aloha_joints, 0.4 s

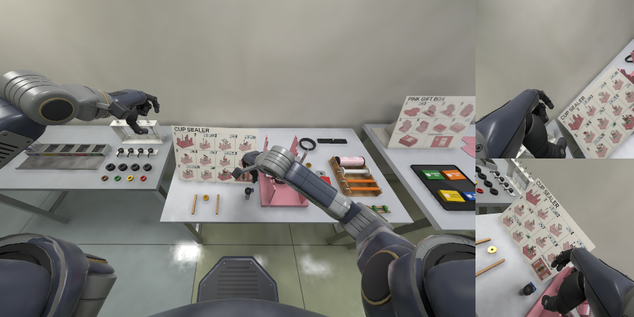R joints 37 43 -80 112 23 -84 38, 452 -49 977, -1 0 -100, 94 34 -1, 57, tips 15 11 124, 24 82 126, 6 83 126, -10 41 66, -22 39 59. L joints 79 94 -72 112 81 -56 24, 502 267 1197, 26 -7 -96, -93 25 -26, 41, tips 15 -9 117, 15 -85 118, 6 -43 74, -10 -40 66, -21 -39 59. Torso joints 659. Base. Head 0 52. Camera 109 1 1513, 61 0 -79, 0 -100 0
[1.379, 1.638, -1.256, 1.961, 1.417, -0.978, 0.416, 0.42, 0.015, -0.009, 0.117, 0.015, -0.085, 0.118, 0.006, -0.043, 0.074, -0.010, -0.040, 0.066, -0.021, -0.039, 0.059, 0.640, 0.756, -1.389, 1.948, 0.408, -1.465, 0.664, 0.59, 0.015, 0.011, 0.124, 0.024, 0.082, 0.126, 0.006, 0.083, 0.126, -0.010, 0.041, 0.066, -0.022, 0.039, 0.059, 0.659, 0.000, 0.000, 0.000, 0.000, 0.908]

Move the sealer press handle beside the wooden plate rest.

[1.378, 1.639, -1.256, 1.960, 1.417, -0.979, 0.416, 0.43, 0.015, -0.008, 0.117, 0.015, -0.086, 0.118, 0.006, -0.043, 0.074, -0.010, -0.040, 0.066, -0.021, -0.039, 0.059, 0.798, 0.598, -1.609, 1.827, 0.235, -1.228, 0.632, 0.59, 0.015, 0.011, 0.124, 0.024, 0.082, 0.126, 0.006, 0.083, 0.126, -0.010, 0.041, 0.065, -0.022, 0.040, 0.059, 0.659, 0.000, 0.000, 0.000, -0.003, 0.906]
